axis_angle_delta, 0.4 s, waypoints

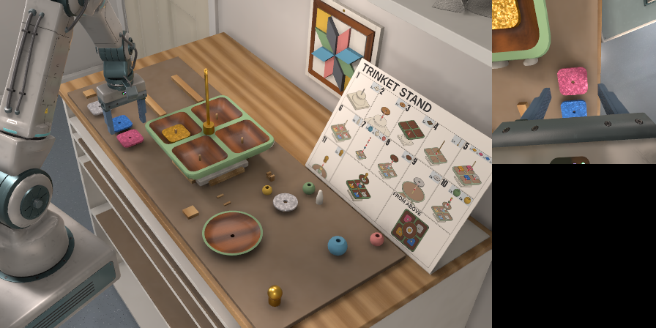R 474 187 73, 0 0 -100, -96 28 0, 77. Base. Camera -283 -845 995, 58 49 -65, 64 -77 0

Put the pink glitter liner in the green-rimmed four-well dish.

position: 0.2 -0.1 -3.9; rotation: -0.64 0.76 0.06 0.5
base: 0.0 0.0 0.0
